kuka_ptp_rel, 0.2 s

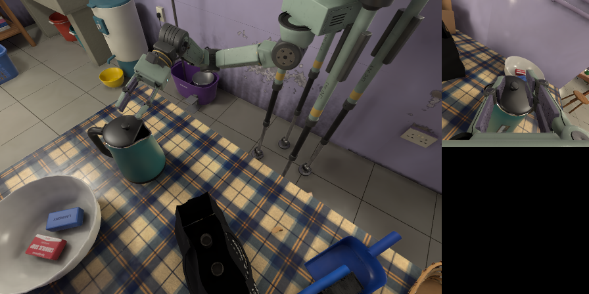R joints 54 65 -53 119 -115 63 -11, 818 82 262, 75 58 -32, 66 -65 38, 40. Torso joints 596. Camera 777 558 675, -24 -51 -82, -90 43 0

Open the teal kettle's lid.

PTP_REL {A1 -0.10, A2 -0.26, A3 -0.27, A4 -0.14, A5 -0.31, A6 -0.22, A7 -0.16}
